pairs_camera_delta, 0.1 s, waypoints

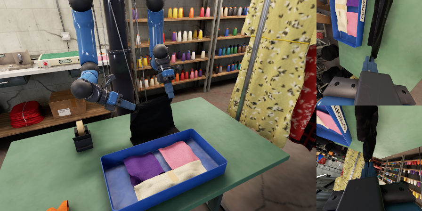R -118 6 786, 78 31 54, -58 6 81, 2. L 61 -48 866, 23 97 2, -35 6 93, 2. Base. Camera 548, -1 -87 -49

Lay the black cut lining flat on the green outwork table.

R: position x=-7 y=+2 z=+5 rotation rx=+1.5 ry=+0.8 rz=+0.5 grip=+1 | L: position x=-6 y=-3 z=+13 rotation rx=+0.4 ry=-0.3 rz=+0.6 grip=+1 | base forward=+0 left=+0 turn_left=+0.0
